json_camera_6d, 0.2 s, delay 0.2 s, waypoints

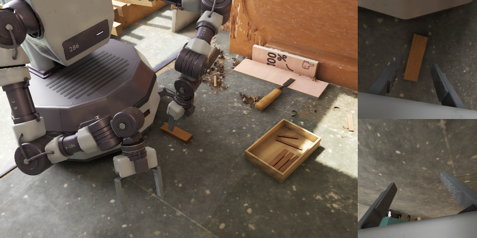R -103 226 909, 13 97 22, 84 -23 49, 104. L -7 14 1194, -16 58 80, 63 -56 53, 64. Camera 862, -10 -74 -66
{"right": {"position": [-0.103, 0.226, 0.909], "rotation": [-0.526, -0.116, 0.842, 0.839, -0.228, 0.493], "gripper": 0.104}, "left": {"position": [-0.007, 0.014, 1.194], "rotation": [-0.759, -0.592, 0.269, 0.629, -0.564, 0.534], "gripper": 0.064}}

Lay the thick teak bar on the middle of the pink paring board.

{"right": {"position": [-0.102, 0.227, 0.910], "rotation": [-0.530, -0.122, 0.839, 0.837, -0.231, 0.496], "gripper": 0.104}, "left": {"position": [-0.009, 0.016, 1.195], "rotation": [-0.759, -0.594, 0.266, 0.629, -0.562, 0.537], "gripper": 0.064}}
